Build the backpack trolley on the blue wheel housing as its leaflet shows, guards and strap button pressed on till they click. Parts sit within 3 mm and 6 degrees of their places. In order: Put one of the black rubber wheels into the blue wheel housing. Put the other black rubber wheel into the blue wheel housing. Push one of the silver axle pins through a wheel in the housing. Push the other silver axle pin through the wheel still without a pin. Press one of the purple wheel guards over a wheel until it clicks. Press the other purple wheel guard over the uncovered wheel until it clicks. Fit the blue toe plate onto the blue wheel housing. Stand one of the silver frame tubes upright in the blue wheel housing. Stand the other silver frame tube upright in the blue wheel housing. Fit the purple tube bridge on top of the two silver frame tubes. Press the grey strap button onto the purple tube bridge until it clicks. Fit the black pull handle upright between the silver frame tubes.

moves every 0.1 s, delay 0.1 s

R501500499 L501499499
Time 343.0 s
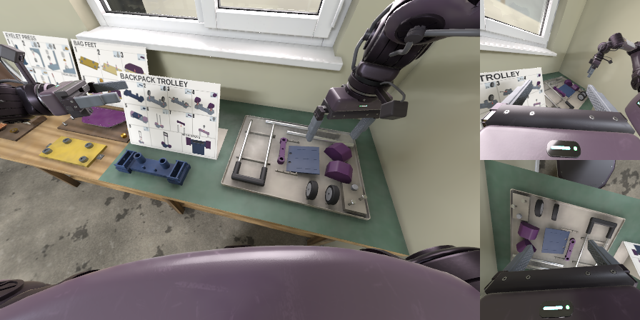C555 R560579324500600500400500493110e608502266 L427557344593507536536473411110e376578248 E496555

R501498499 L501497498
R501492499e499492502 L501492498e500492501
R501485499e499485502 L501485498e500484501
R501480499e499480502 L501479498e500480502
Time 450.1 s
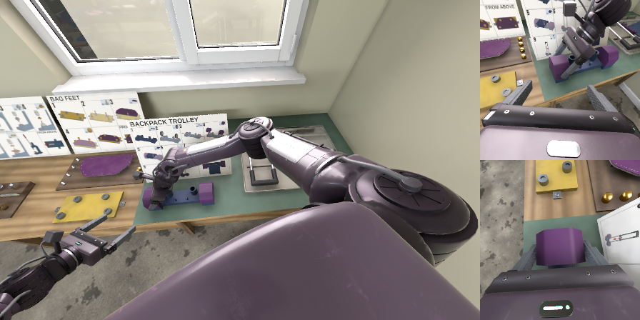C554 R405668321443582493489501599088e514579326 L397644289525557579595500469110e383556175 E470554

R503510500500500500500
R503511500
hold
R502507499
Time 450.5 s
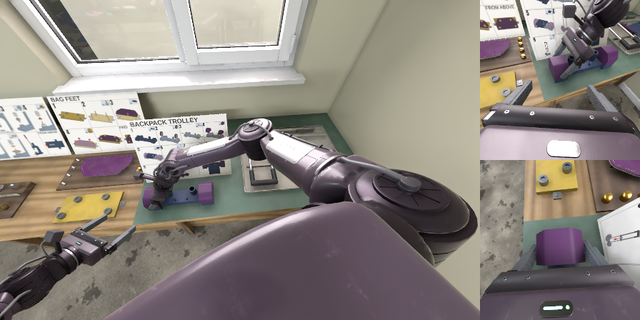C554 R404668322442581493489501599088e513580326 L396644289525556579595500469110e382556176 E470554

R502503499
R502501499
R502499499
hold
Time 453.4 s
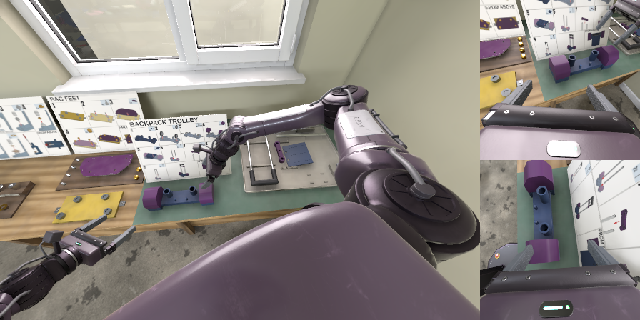C554 R463652341448585495490500600110e566563336 L396644289525557579595500469110e382556175 E470554

R557500519500500498500
R557500520500500498500
R557501519500500498500
R557501519500500498500
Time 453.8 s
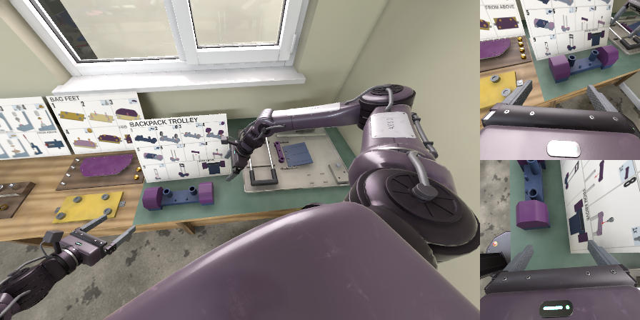C554 R488651350450587495490500600110e584558329 L396644289525557578595500469110e382556175 E470554

R557502520500500498500
R557502520500500497500
R556502519
R556503519500500498500
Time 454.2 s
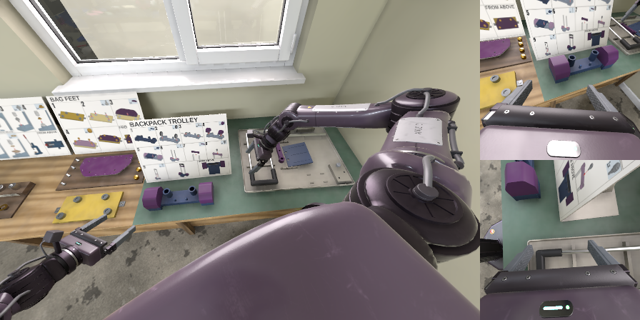C554 R513652358453588495490501600110e596556320 L396644289525557578595500469110e382556175 E470554

R557504519500500498500
R556503519501500498500
R556504519501500497500
R556504519
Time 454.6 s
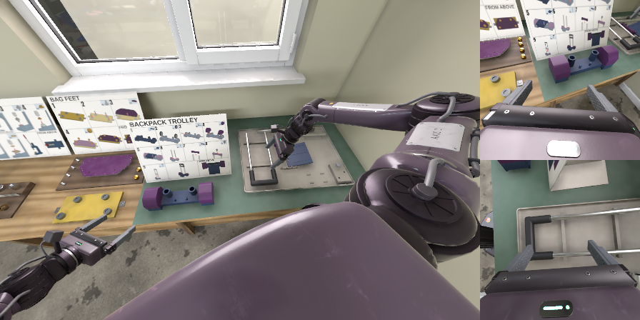C554 R538654367455589496490500600110e603554314 L396644289525557578595500469110e382556175 E470554

R556505519500500498500
R556505519500501498500
R555506519500501498500e492499508
R555507518500500497500
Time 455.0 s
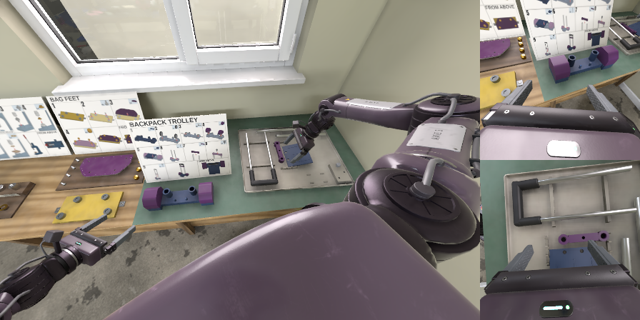C554 R563657376458590496491501600110e603555313 L396644289525557578595500469110e382556175 E470554

R554507520501500497500
R555511518
R554511518501500498500
R545508515e473518519
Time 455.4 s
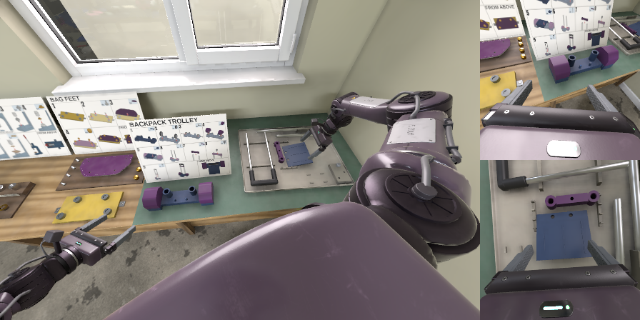C554 R587661385460592496491501600110e596557320 L396644289525557578595500469110e382556175 E470554

R532505511501500498500e478519513
R517503505e486516507
Re494508502
R500500499
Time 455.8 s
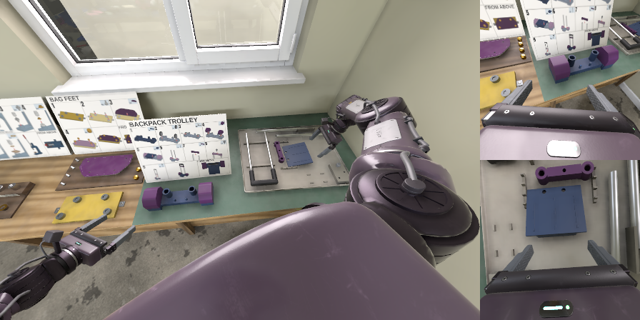C554 R599663389462592496490500600110e587565326 L396644289525557578595500469110e382556175 E470554

hold
hold
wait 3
R498498498
R498498497
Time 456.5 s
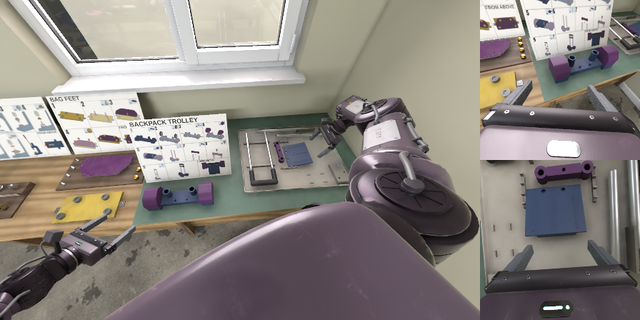C554 R599664389462592497491500600110e587565326 L396644289525557578595500469110e382556175 E470554

hold
hold
R499499499
hold
R498501496
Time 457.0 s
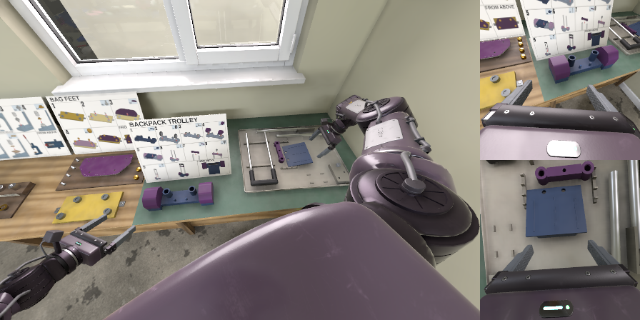C554 R599664388462592497491500600110e587565326 L396644289525557578595500469110e382556175 E470554

R496503493499501500500
R494506493
R492511494
R492515496
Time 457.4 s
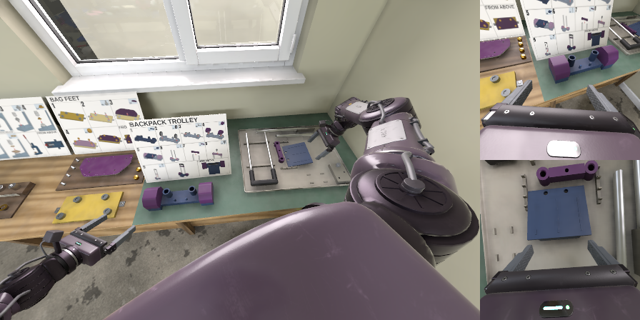C554 R597666387462592496492501600110e589564325 L396644289525557578595500469110e382556175 E470554

R492516497
R494514498
R495511498
R497505499
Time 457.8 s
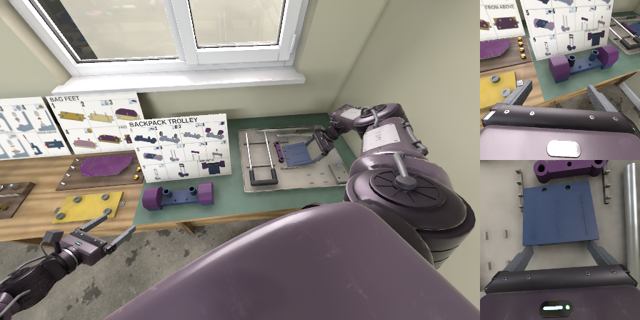C554 R594673386462592496492501600110e587568325 L396644289525557578595500469110e382556175 E470554

hold
hold
R500499498500500499460
R500499498500500499460
